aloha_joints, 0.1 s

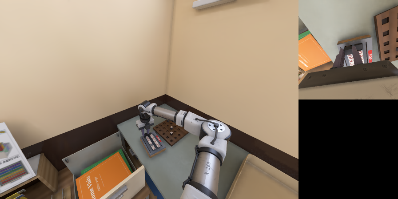R joints 22 96 -95 97 -84 84 26, 714 232 871, 0 0 -100, 75 -67 0, 25. Torso joints 611. Base. Camera 255 32 1429, 82 30 -49, 35 -94 0
[0.391, 1.682, -1.661, 1.700, -1.469, 1.467, 0.457, 0.23, 0.611, 0.000, 0.000, 0.000]

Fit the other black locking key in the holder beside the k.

[0.390, 1.674, -1.670, 1.700, -1.478, 1.460, 0.458, 0.00, 0.611, 0.000, 0.000, 0.000]
